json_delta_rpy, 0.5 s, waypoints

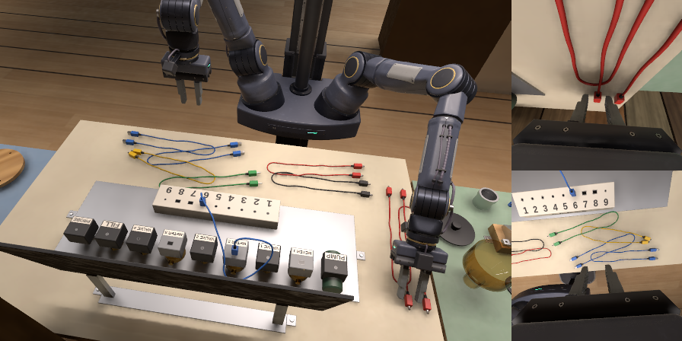R 412 -299 253, 0 0 -100, 0 -100 0, 31. L 759 304 21, 70 -5 -71, 7 100 0, 31. Base. Camera 1106 -40 797, -65 -7 -75, -14 99 3

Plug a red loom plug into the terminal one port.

{"right": {"position": {"x": 0.1, "y": -0.4, "z": -0.2}}, "left": {"position": {"x": -0.2, "y": 0.3, "z": 0.1}, "rotation": {"roll": 0.0, "pitch": 0.0, "yaw": 0.1}, "grip": 0.00}, "base": {"forward": 0.0, "left": -0.1, "turn_left": 0.0}}
